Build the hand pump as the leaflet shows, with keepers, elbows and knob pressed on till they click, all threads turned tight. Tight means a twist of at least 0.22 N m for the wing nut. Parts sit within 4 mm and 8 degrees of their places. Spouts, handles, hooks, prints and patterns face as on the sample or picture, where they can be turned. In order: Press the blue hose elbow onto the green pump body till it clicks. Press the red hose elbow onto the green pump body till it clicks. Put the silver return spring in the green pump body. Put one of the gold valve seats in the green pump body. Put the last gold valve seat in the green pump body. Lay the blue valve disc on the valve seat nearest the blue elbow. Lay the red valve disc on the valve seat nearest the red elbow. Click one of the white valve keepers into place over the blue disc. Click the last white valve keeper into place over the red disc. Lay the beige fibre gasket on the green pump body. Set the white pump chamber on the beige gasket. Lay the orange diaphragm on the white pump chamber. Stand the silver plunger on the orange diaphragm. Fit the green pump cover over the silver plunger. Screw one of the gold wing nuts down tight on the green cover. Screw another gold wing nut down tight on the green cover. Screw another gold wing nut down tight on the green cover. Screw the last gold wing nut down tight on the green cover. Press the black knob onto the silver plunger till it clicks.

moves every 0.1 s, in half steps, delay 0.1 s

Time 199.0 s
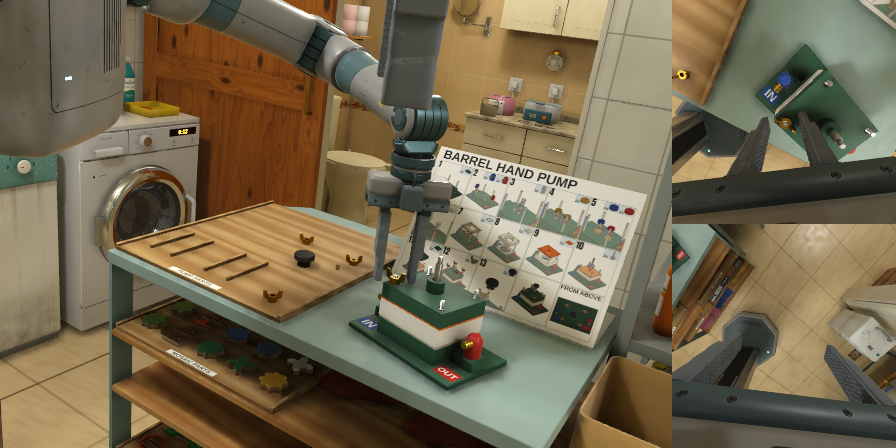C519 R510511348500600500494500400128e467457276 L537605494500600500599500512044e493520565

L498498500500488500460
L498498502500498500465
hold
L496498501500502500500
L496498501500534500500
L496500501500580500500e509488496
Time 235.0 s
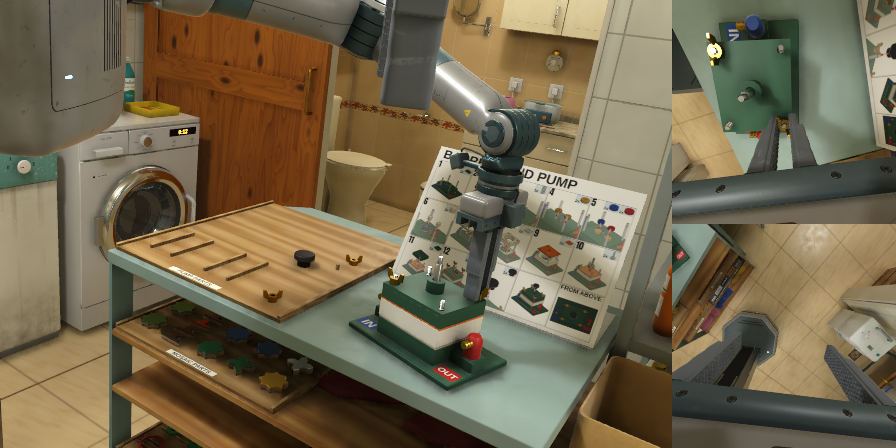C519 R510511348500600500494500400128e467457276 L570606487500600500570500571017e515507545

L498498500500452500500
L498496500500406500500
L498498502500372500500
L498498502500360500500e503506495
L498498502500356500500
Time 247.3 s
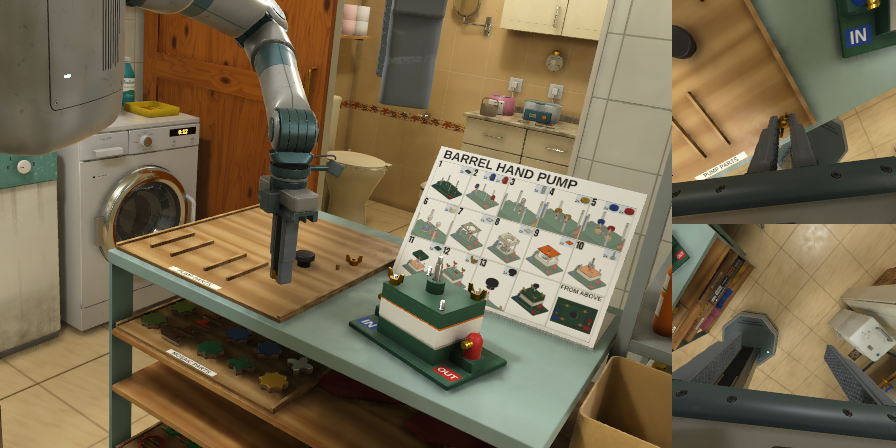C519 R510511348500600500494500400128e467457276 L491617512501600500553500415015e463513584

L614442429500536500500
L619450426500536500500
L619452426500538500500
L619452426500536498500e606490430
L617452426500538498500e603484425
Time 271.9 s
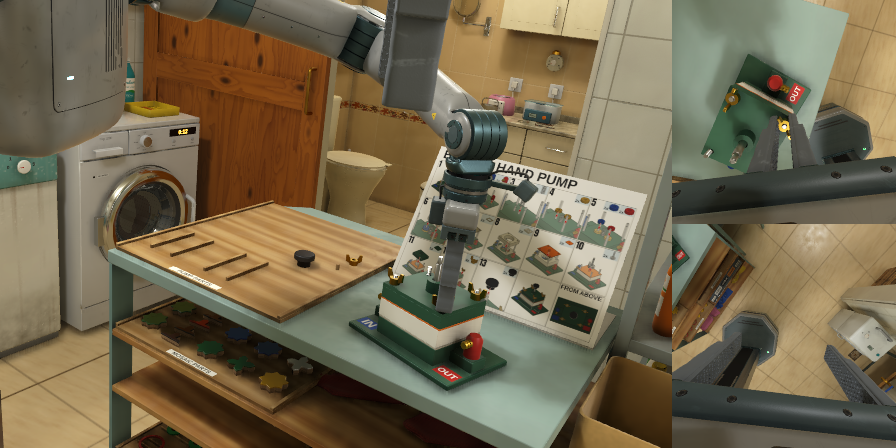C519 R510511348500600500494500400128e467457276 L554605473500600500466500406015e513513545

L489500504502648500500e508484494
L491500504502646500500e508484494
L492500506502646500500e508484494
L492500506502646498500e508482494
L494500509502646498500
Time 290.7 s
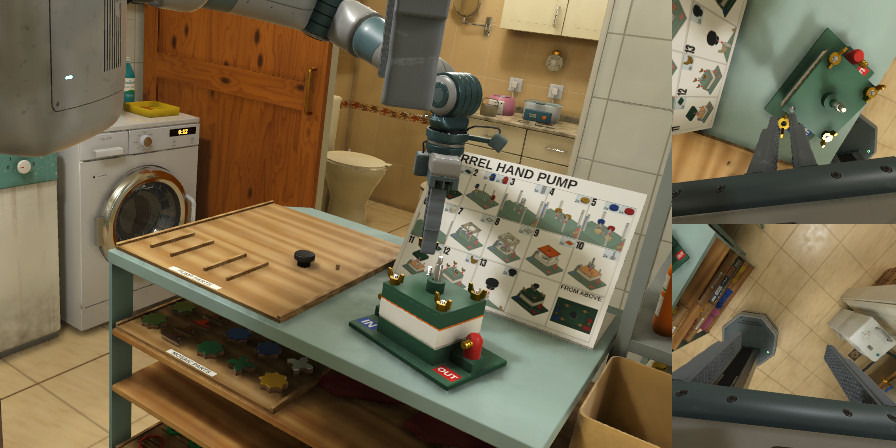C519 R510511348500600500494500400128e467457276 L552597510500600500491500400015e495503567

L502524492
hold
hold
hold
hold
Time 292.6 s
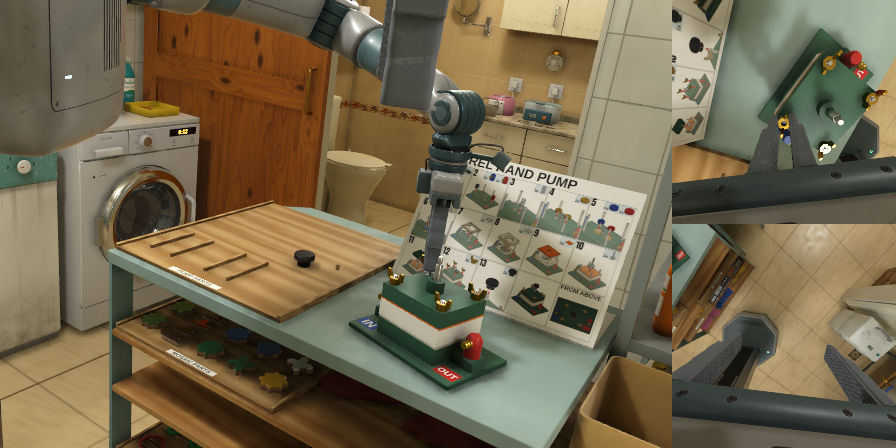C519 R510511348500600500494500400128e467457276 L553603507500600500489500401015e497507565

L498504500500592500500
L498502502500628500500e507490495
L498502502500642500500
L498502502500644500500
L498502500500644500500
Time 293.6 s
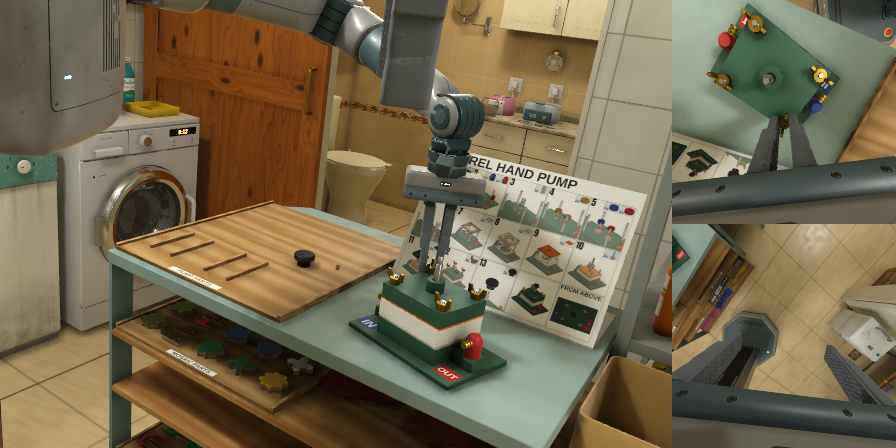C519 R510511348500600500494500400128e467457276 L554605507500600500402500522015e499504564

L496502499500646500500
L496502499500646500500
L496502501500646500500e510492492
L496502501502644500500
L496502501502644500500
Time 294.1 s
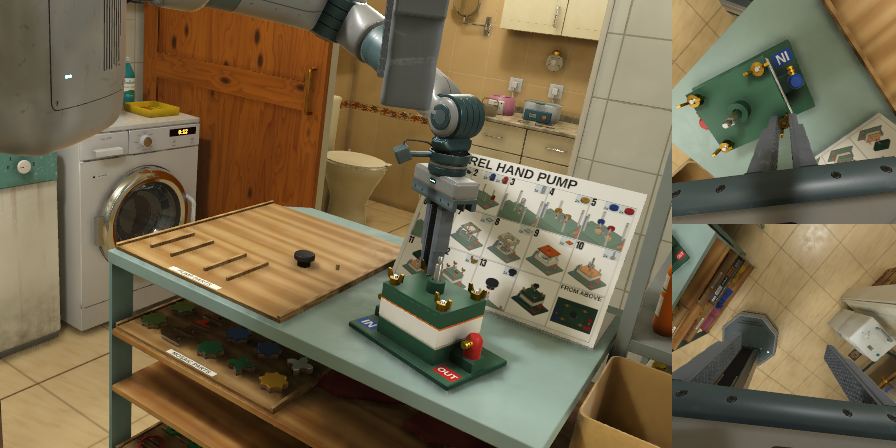C519 R510511348500600500494500400128e467457276 L554605507500600500472500596015e499502563

L496502501502638500500
L496502501500620500500
L496502501500592500500
L496500501500556500500
hold
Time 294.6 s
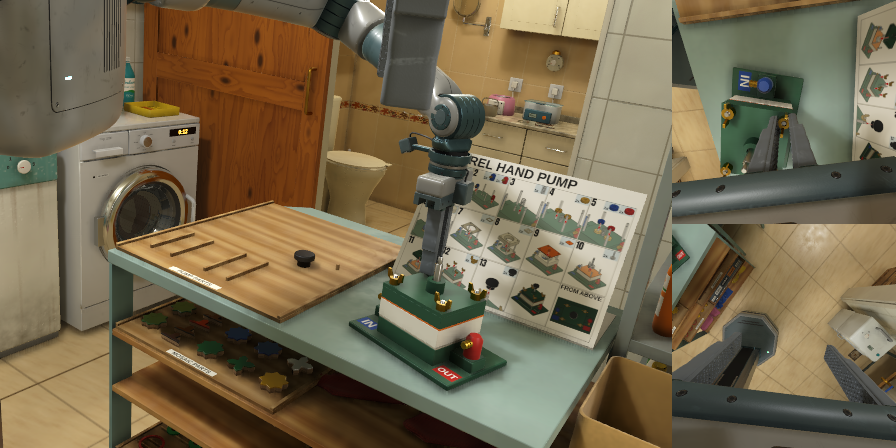C519 R510511348500600500494500400128e467457276 L554605507500600500560500580015e500501563

hold
hold
L496500501502500500529
L495498503502492500500e508494494
L496498501500452500500
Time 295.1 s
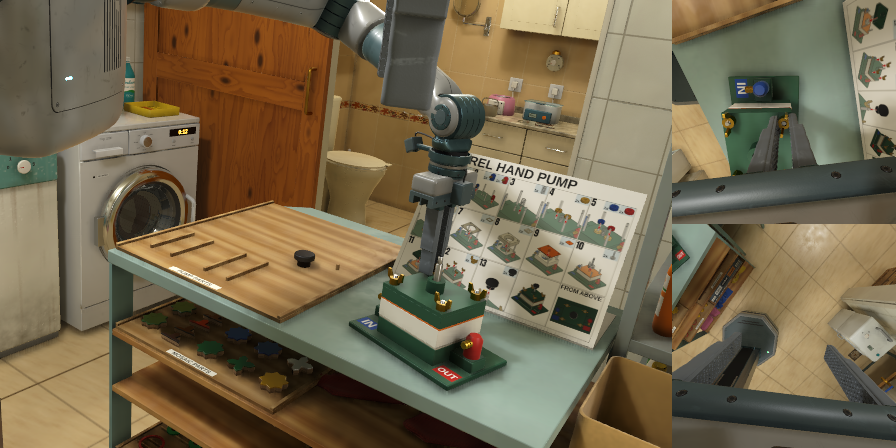C519 R510511348500600500494500400128e467457276 L554605507500600500569500573025e500501563

L498496500500408498500
L498498500500372498500
L498498500500360498500e503508497
L498498500498356500500
L498498500498356500500
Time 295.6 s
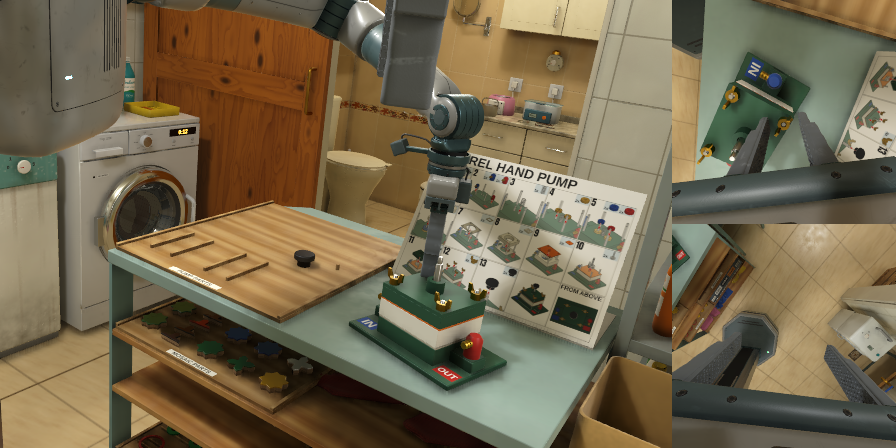C519 R510511348500600500494500400128e467457276 L553605507500600501512499599044e500501563

L498498500498356500500
L498498500500356500500e503508497
L498498502500356500500
L498498500500356500500
L498498500500356500500
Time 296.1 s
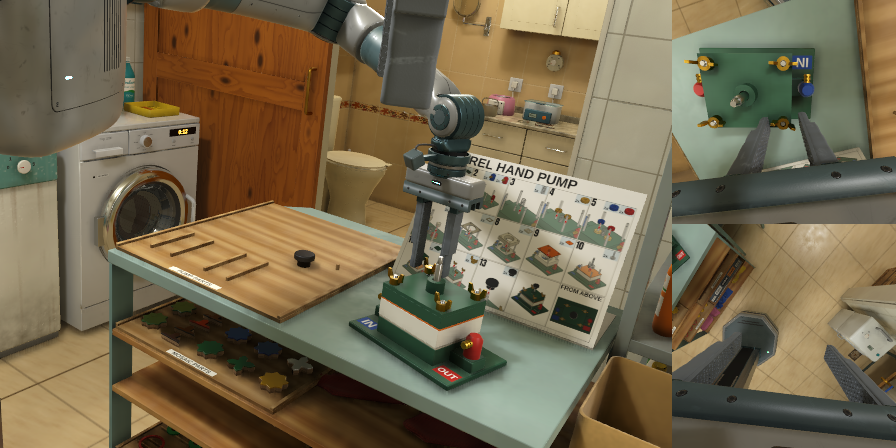C519 R510511348500600500494500400128e467457276 L553605507500600500420500559044e499503563

L498498500500356500500e500510498
L498498500500356498500
L498498500500356498500
L496500499500356498500
L498498500500356498500e500510498
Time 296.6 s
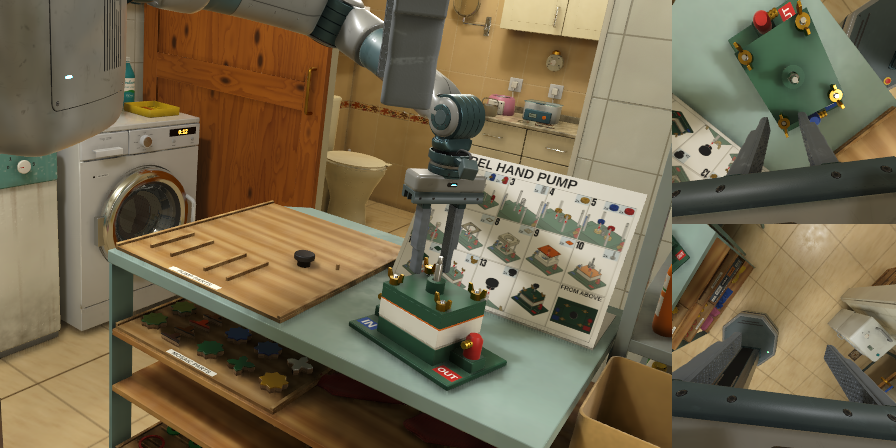C519 R510511348500600500494500400128e467457276 L553605507500600501409500459044e499505564

L498498502500356500500
L498498502500356500500
L498498500498356500500e500508498
L498498500500356498500
L498498500500356498500
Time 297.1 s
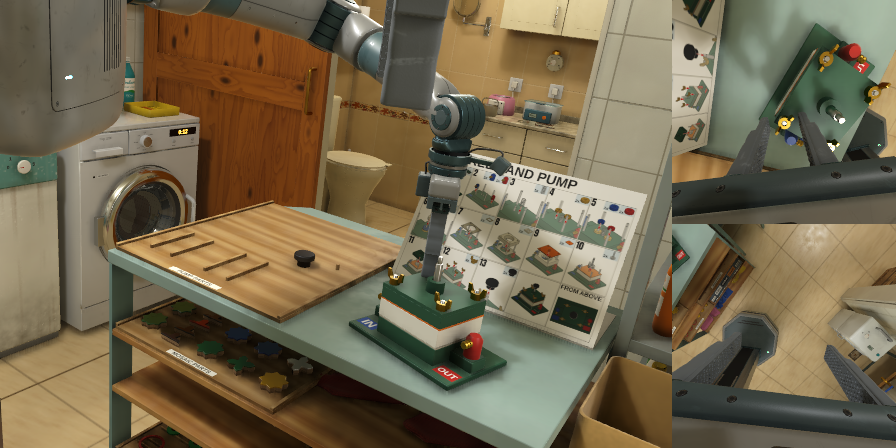C519 R510511348500600500494500400128e467457276 L553605507499600500491500400044e498507564

L498498500500356498500
L498498502500356500500e498512500
L498498500500356500500
L498498502500356500500
L498498500500356498500e498510500
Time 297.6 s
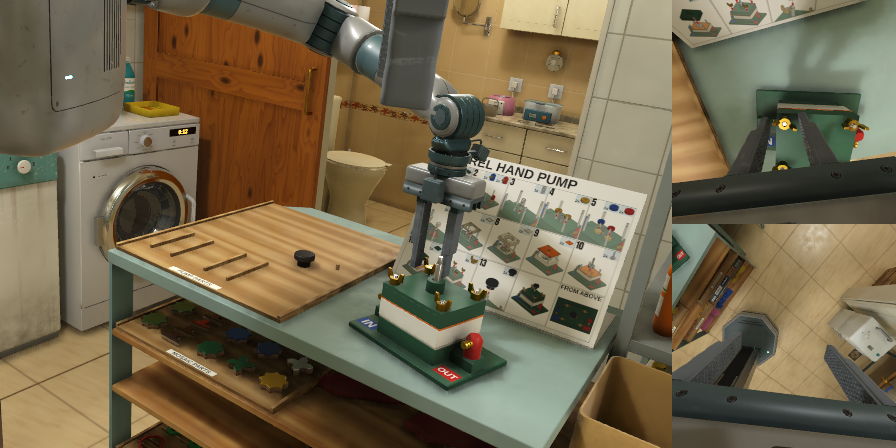C519 R510511348500600500494500400128e467457276 L553605507500600500583500444044e497509565

L498498500500358498500
L496498499500376500500
L496498499500402500500
L498498500500438500500
L498500500500470500460
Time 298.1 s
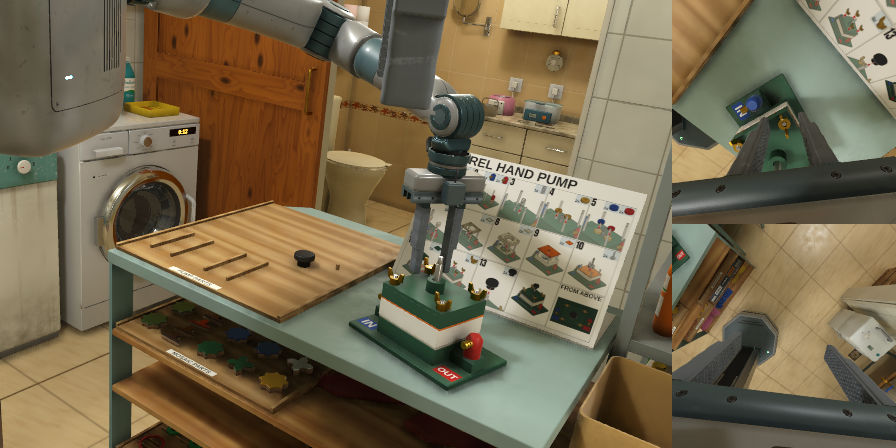C519 R510511348500600500494500400128e467457276 L553605507500600500593500536044e496512565

L500498500500490500460
L498498500500498500465
hold
L498498500500502500500
L498498500500534500500e505494497
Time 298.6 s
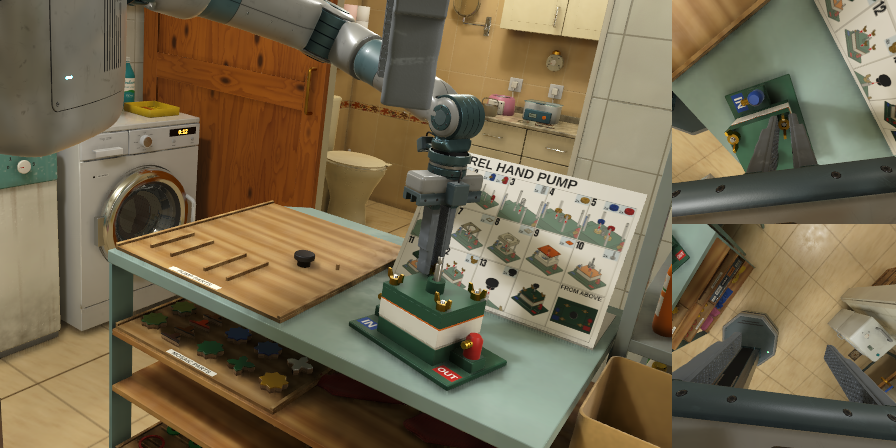C519 R510511348500600500494500400128e467457276 L553605507500600500588500548016e496512565

L498498500500580500500
L498500500500620500500
L498500500500638500500e507486497
L496500499500642500500
L496500499500644500500
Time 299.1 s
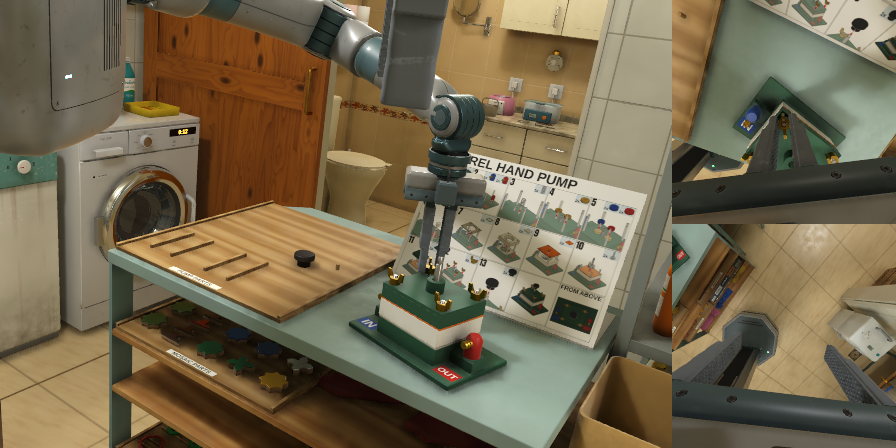C519 R510511348500600500494500400128e467457276 L554605507500600500599500483016e496511565

L496500499500644500500
L496500499500644500500e507492495
L496500501500644500500
L496500501502644500500
L496500501502644500500e510488494
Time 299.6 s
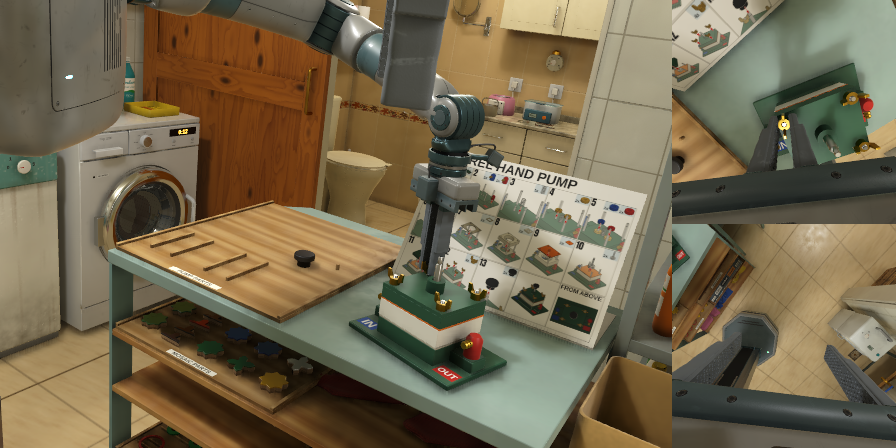C519 R510511348500600500494500400128e467457276 L554605507500600500534500406016e497508564

L496500501502644500500
L496500501502646500500
L496500501502644500500
L495500503502644500500
L495500503502644500500e507490495
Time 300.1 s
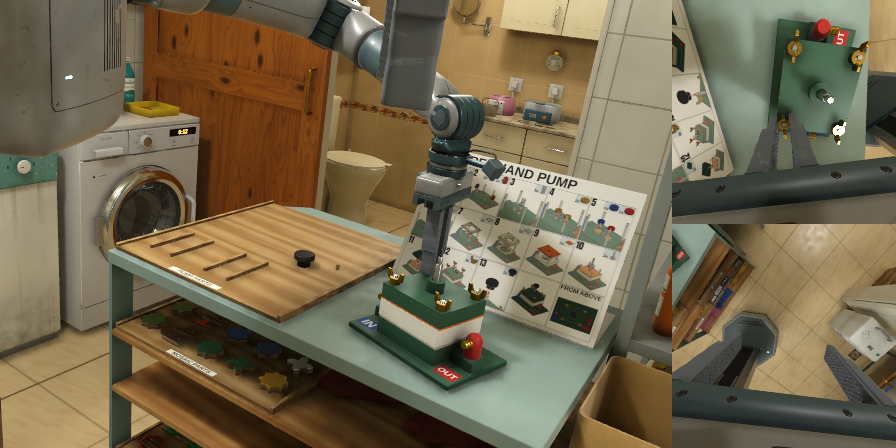C519 R510511348500600500494500400128e467457276 L554605507500600500434500425016e498506564

L495500503502644500500
L495500503502644500500
L495500503502644500500e510490492
L497500503502644500500
L497500503502644500500
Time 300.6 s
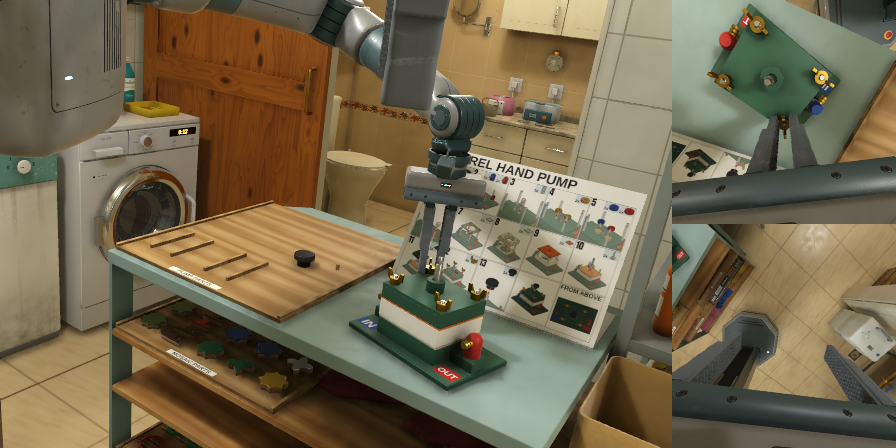C519 R510511348500600500494500400128e467457276 L553605507500600500402500520016e499504564

L497500503502644498500
L497500503502644498500e510490492
L497500503502644500500
L497500503502644500500
L498500502500644500500
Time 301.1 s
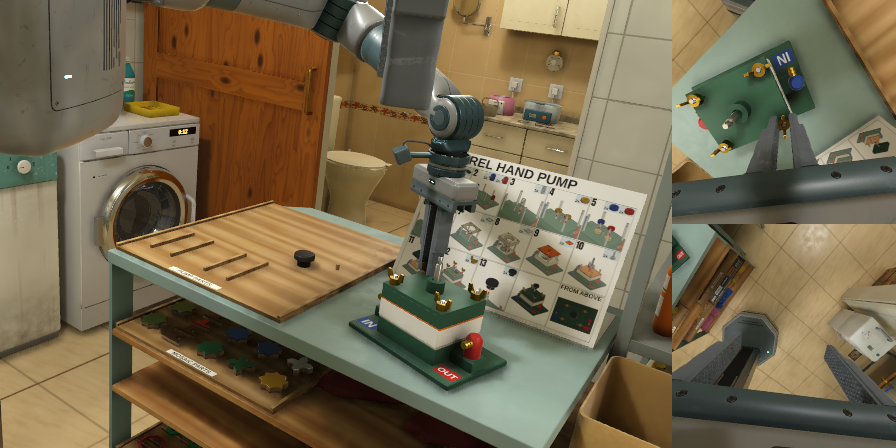C519 R510511348500600500494500400128e467457276 L553605507500600500470500595016e500502563

L498500502500646500500
L498500502502634500500e510490492
L498500502502612500500
L498500502502578500500
L498500500500544500500
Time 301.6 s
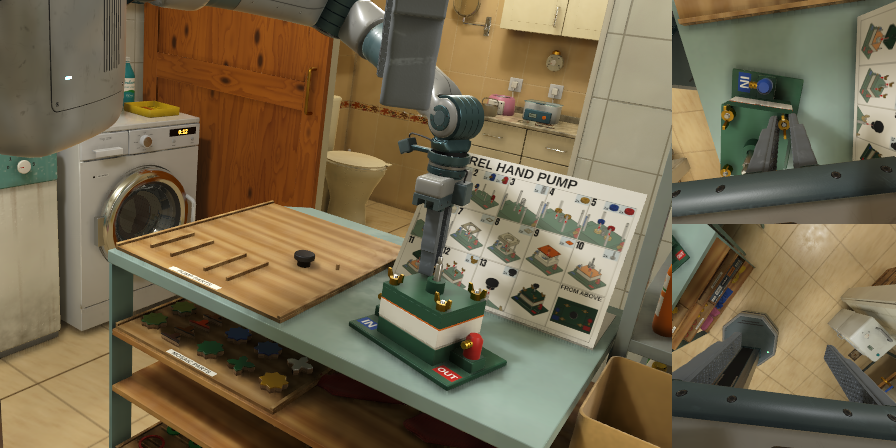C519 R510511348500600500494500400128e467457276 L553605507500600500561500579016e500500563

hold
hold
hold
hold
L498498500500500500528
L498498500500492500500
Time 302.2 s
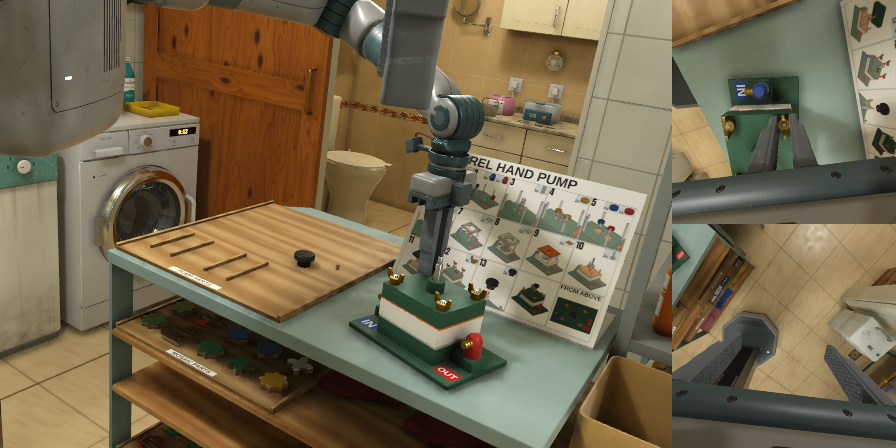C519 R510511348500600500494500400128e467457276 L553605507500600500571500571016e500500563

L498498500500454498500
L498498502500408498500
L498498502500372500500e503506497
L498496500500358500500
L498496500500356500500
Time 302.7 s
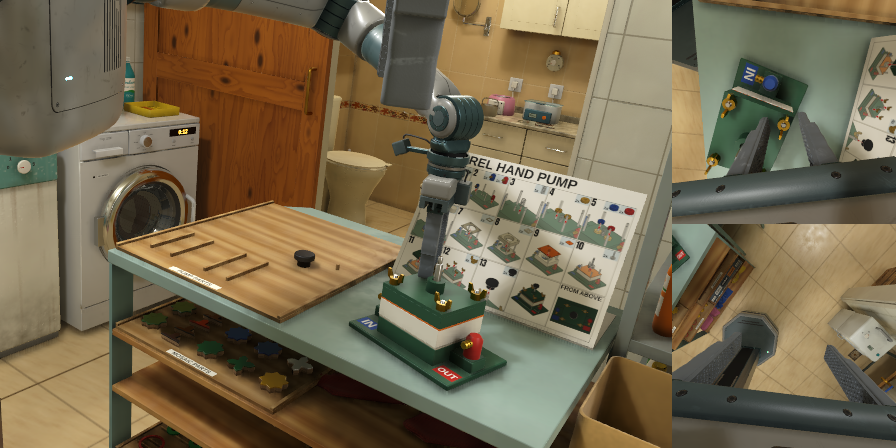C519 R510511348500600500494500400128e467457276 L553605507500600500526500597044e500501563

L498498500500356500500
L498500500500356500500
L498498500500356498500e503508497
L498498500500356498500
L498498500500356498500
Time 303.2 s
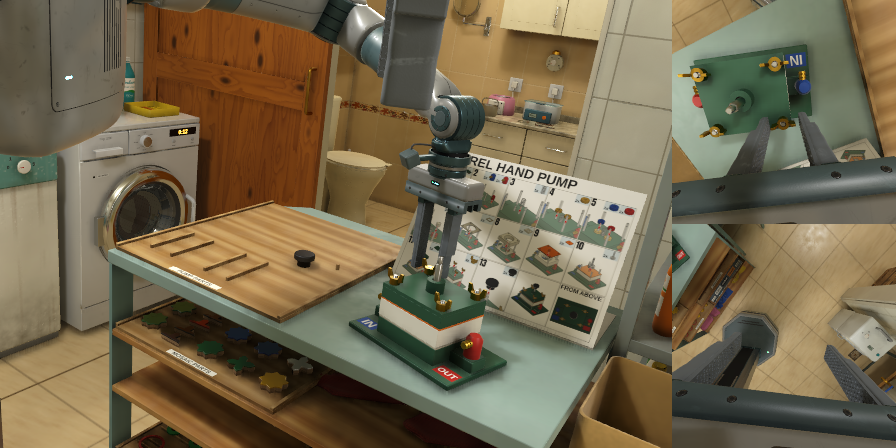C519 R510511348500600500494500400128e467457276 L553605507500600501428499570044e499503563

L498498500498356500500
L498498500498356500500e498512500
L498498502500356498500
L498498500500356498500
L496500499500356498500e500510498
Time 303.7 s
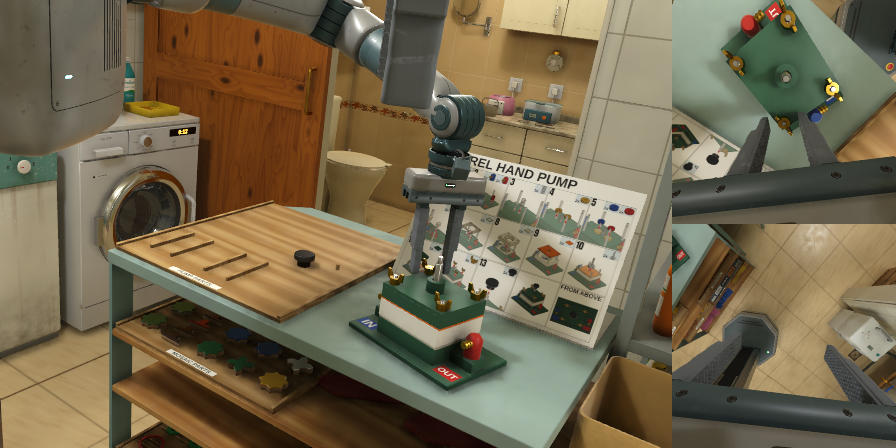C519 R510511348500600500494500400128e467457276 L553605507500600500404500471044e499505564

L498498500498356500500
L498498500500356500500
L498498502500356500500e500508498
L498498500500356500500
L498498502500356498500
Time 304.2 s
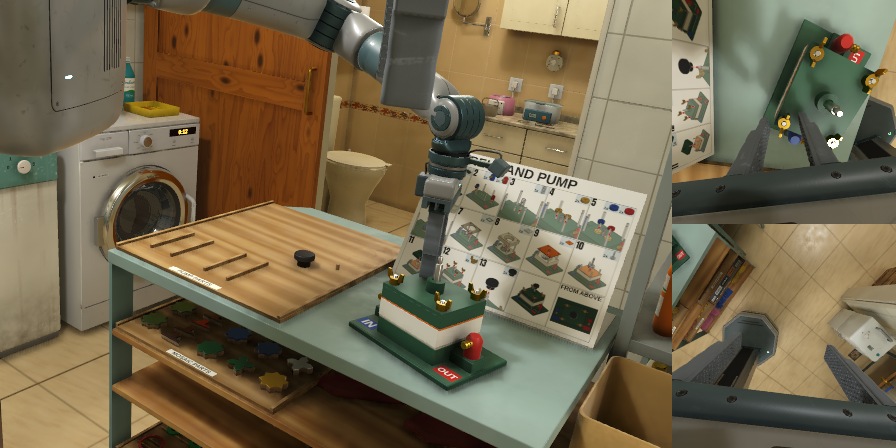C519 R510511348500600500494500400128e467457276 L553605507500600500478500402044e498507564

L498498500500356498500
L498498500500356498500e500510498
L498498500500356500500
L498498500500356500500
L498498500500356500500
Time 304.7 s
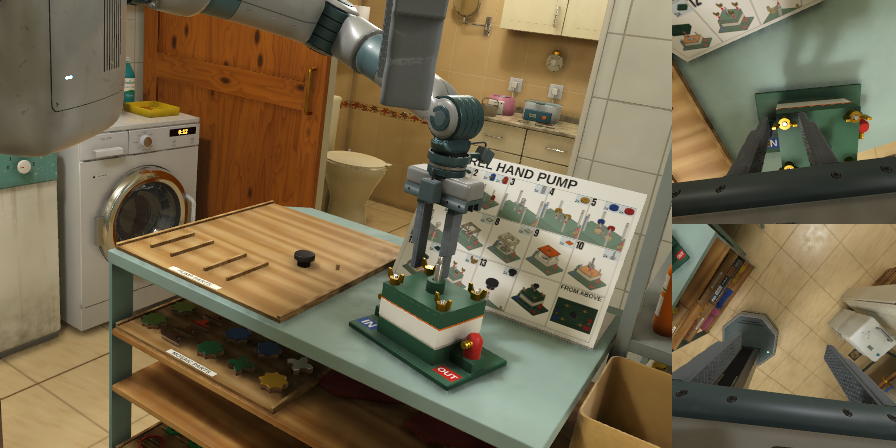C519 R510511348500600500494500400128e467457276 L553605507500600500574500433044e497509564

L498498502500356500500e498510500
L498498500500358498500
L498498500500374498500
L496498499500396500500
L498498500500432500500
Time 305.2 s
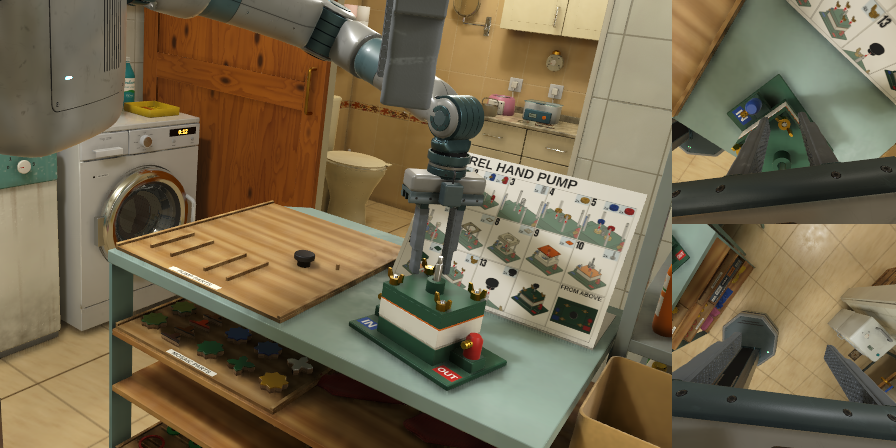C519 R510511348500600500494500400128e467457276 L553605507500600500596500527044e496511565

L498498502500464500460
L498498500500488500460
L498498500500498500474
hold
L498498500500502500500
L498498500500534500500e505494497
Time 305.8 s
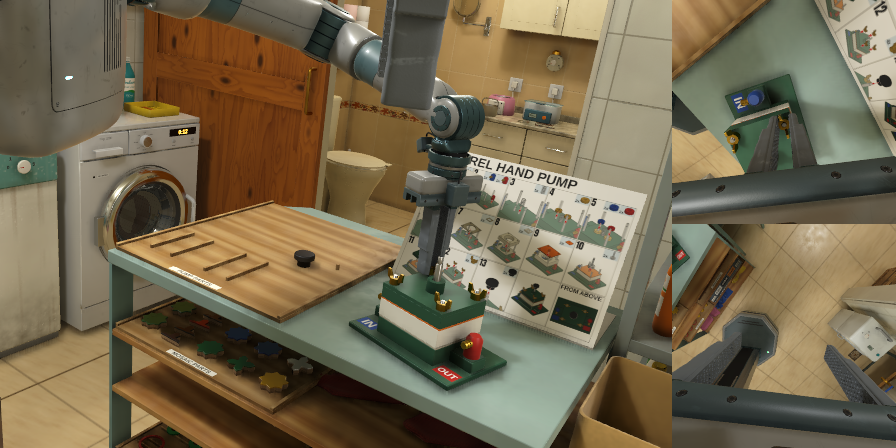C519 R510511348500600500494500400128e467457276 L553605507500600500587500548016e496512565

L498500500500580500500
L498500500500620500500
L498500500500638500500e507486497
L496500499500642500500
L496500499500644500500
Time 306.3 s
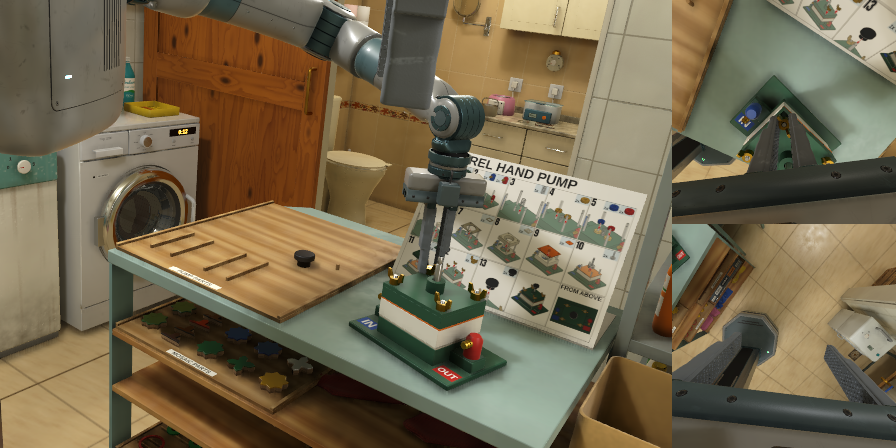C519 R510511348500600500494500400128e467457276 L554605507500600500600500494016e496511565

L496500499500644500500
L496500499500644500500e507490495
L496500501500644500500
L496500501500644500500
L496500501502644500500
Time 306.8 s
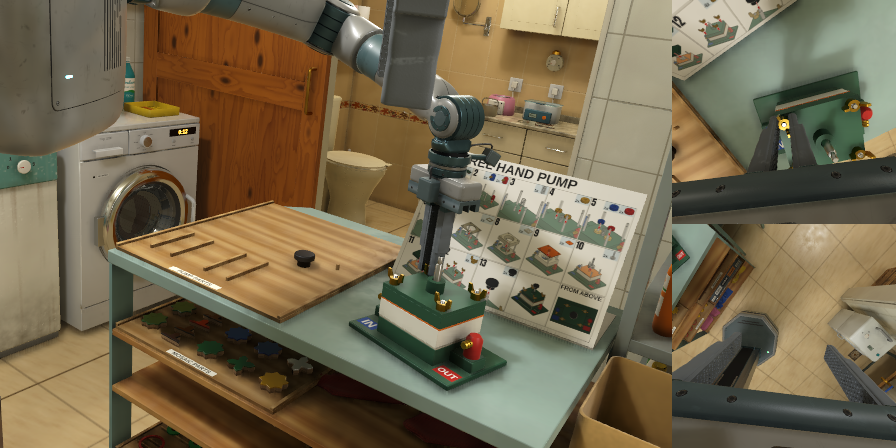C519 R510511348500600500494500400128e467457276 L554605507500600500544500410015e497508564

L496500501502644500500e510490494
L496500501502646500500
L496500501502646502500
L496500501502644502500
L495500503502644502500e510492492
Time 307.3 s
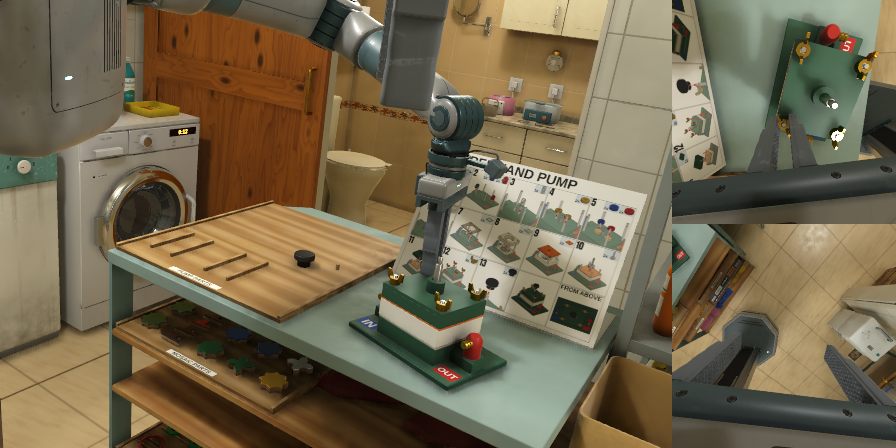C519 R510511348500600500494500400128e467457276 L554605507501600500442500418015e498506564

L495500503502644500500
L495500503502644500500
L495500503502644500500e510492492
L495500503502644500500
L497500503502644500500
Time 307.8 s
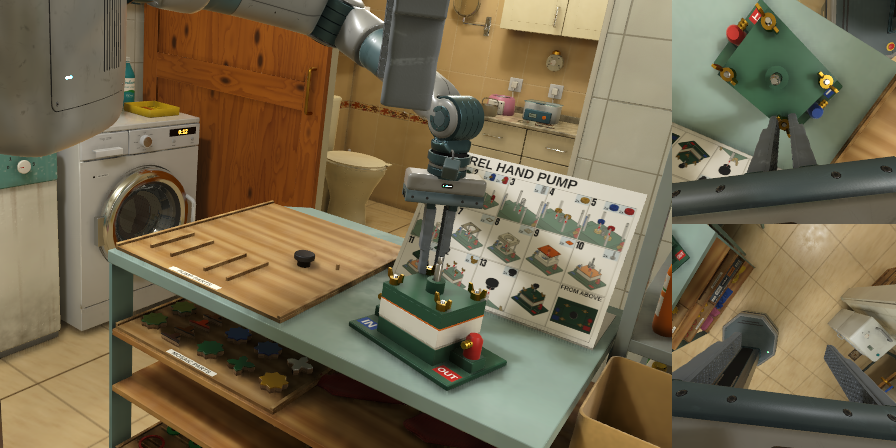C519 R510511348500600500494500400128e467457276 L554605507500600500400500510015e499504564

L497500503502644500500e510490492
L497500503502644500500
L497500503502644500500
L498500502502644500500
L498500502502644500500e510490492
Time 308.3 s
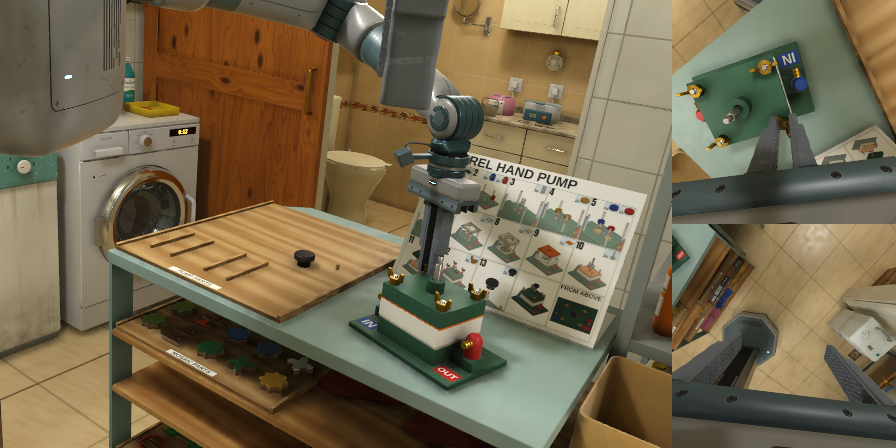C519 R510511348500600500494500400128e467457276 L553605507500600500460500592015e499502563

L498500502502644500500
L498500502502634500500
L498500502502612500500
L498500502502578500500
L498500502500544500500
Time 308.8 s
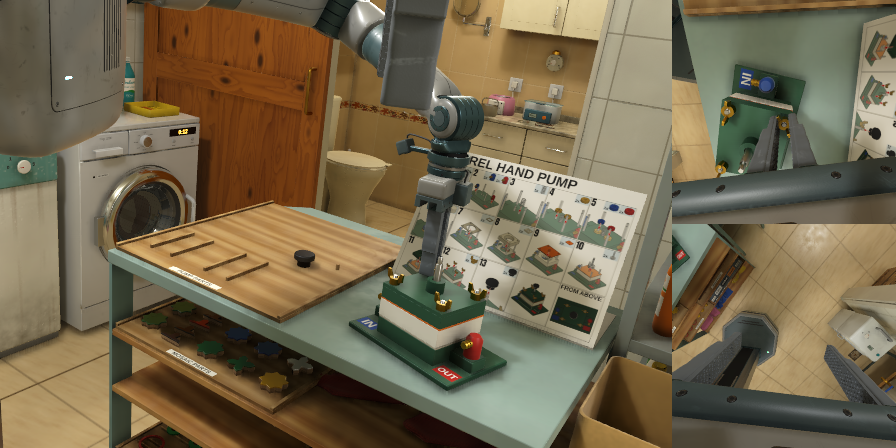C519 R510511348500600500494500400128e467457276 L553605507500600500555500583015e500501563

hold
hold
hold
hold
L498498500500500500529
L498498500500492500500
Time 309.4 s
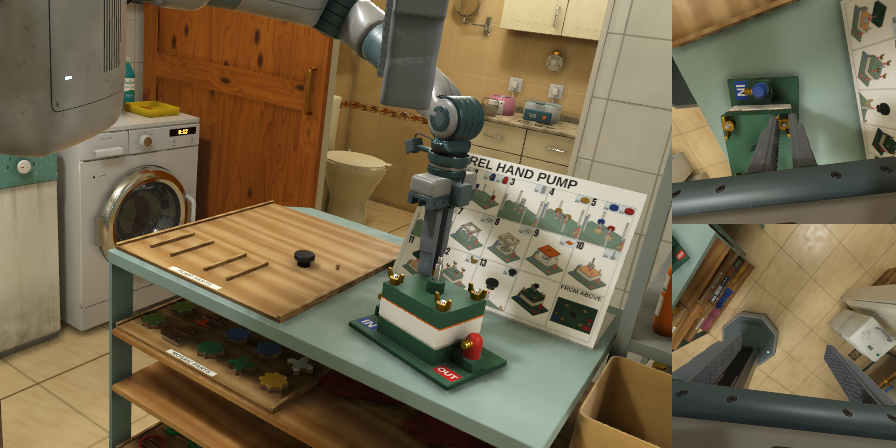C519 R510511348500600500494500400128e467457276 L553605507500600500571500571015e500501563

L498498500500452500500e505500495
L498498500500406498500
L498496500500372498500
L498498500500360500500
L498498500500358500500e503508497
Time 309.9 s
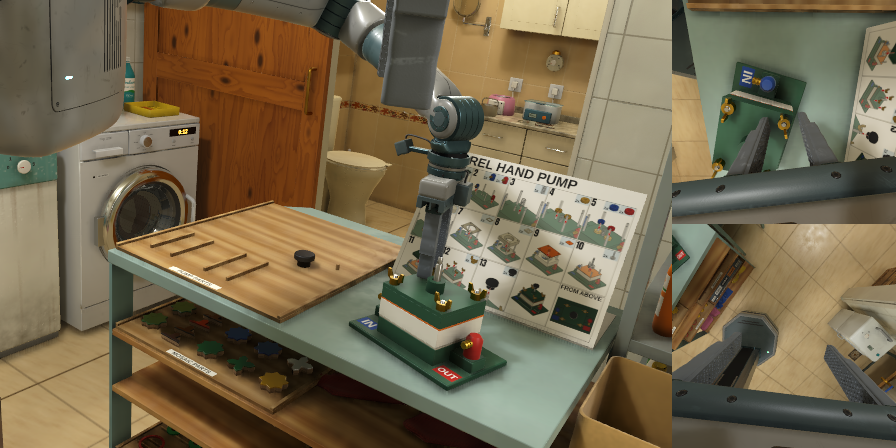C519 R510511348500600500494500400128e467457276 L553605507500600500535499594044e500501563

L498500502500356500500
L498498500500356500500
L498498500498356498500
L498498500498356498500e500510498
L498498500500356498500
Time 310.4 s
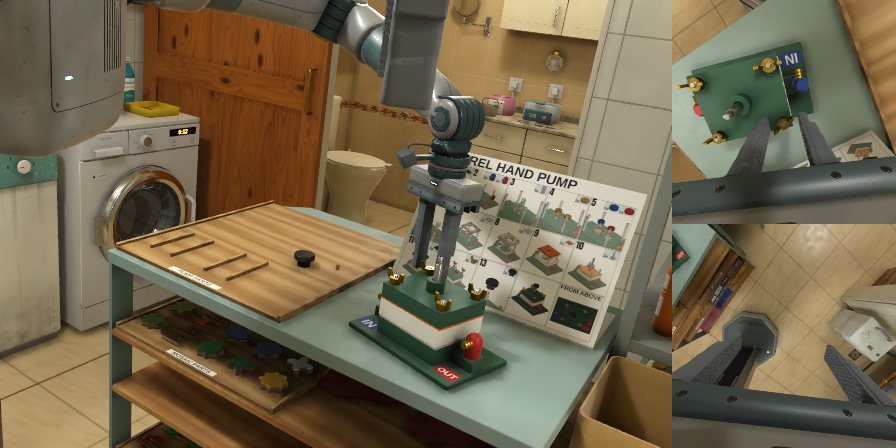C519 R510511348500600500494500400128e467457276 L553605507500600500436500577044e500503563

L498498500500356500500
L498498500500356500500e500510498
L498498500498356500500
L498498500500356498500
L496498501500356498500e500510498
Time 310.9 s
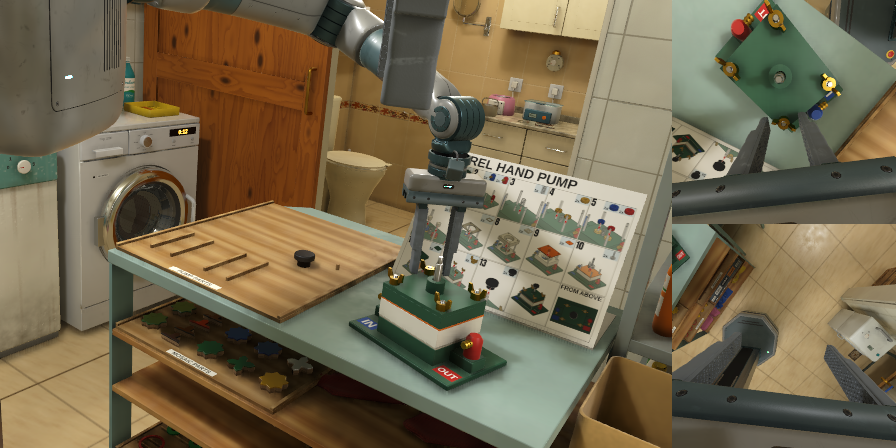C519 R510511348500600500494500400128e467457276 L554605507500600500402500482044e499505564

L496498501500356500500
L498498500498356498500
L498498500498356500500e500510498
L498498500500356500500
L498498502500356500500
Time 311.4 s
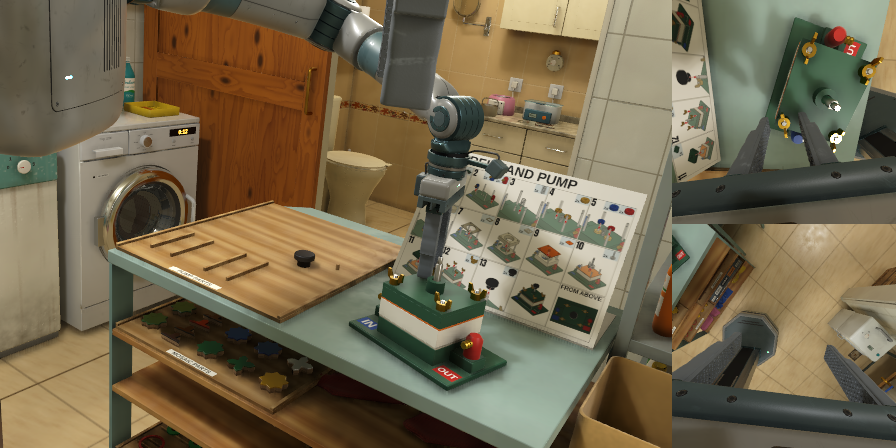C519 R510511348500600500494500400128e467457276 L553605507500600500468500405044e498507564

L498498500500356500500
L498498500500356498500e500508498
L498498500500356498500
L498498500500356498500
L498498500500356500500
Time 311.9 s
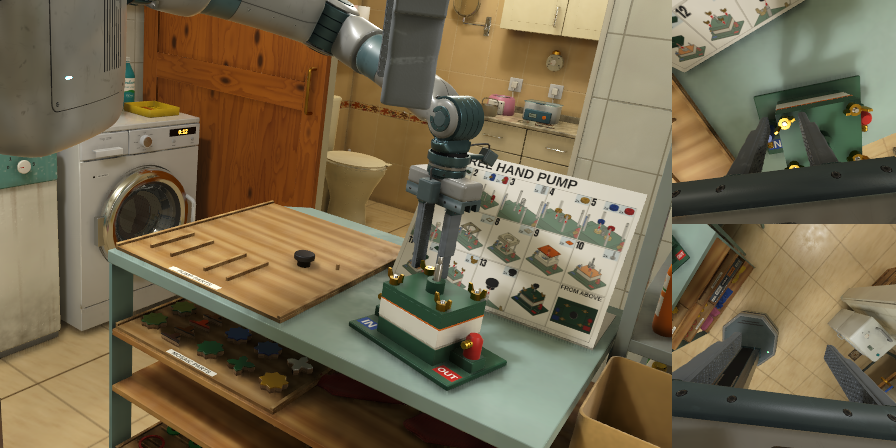C519 R510511348500600500494500400128e467457276 L553605507500600500567500426044e497509564

L498498500500356500500e501512496
L498498502500358500500
L498498500500374500500
L498498500500396500500
L498498500500432500500
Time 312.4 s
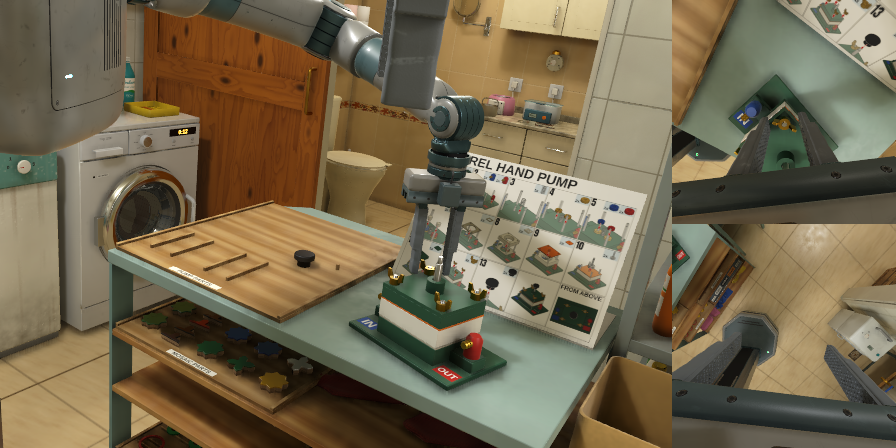C519 R510511348500600500494500400128e467457276 L553605507500600500598500520044e496511565

L496500501500464500460
L498498500500488500460
L498498500500498500465
hold
hold
